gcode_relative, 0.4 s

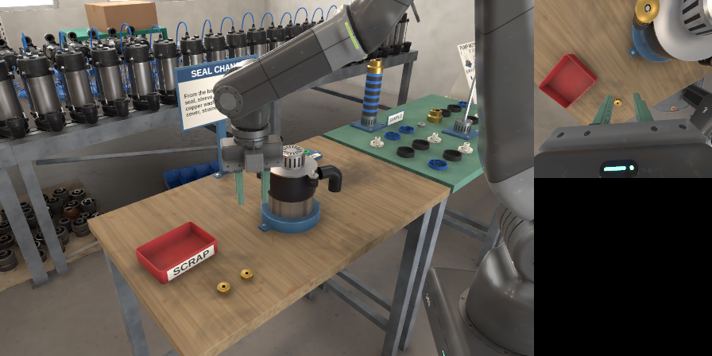R 524 -132 139, 0 0 -100, -95 -30 0, 36. Camera 400 492 534, 13 -86 -49, -99 -15 -1

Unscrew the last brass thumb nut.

G91 G1 X1.0 Y-57.0 Z38.1 A-0.1 B0.4 C-45.7 S36.3
